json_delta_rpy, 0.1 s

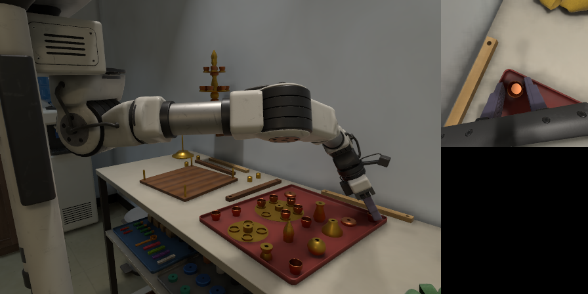R 870 -301 32, 29 -41 -86, -82 -57 0, 36. Base. Camera 81 -573 387, 63 75 -22, 77 -64 -1

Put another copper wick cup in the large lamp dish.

{"arm": {"grip": 0.13}}
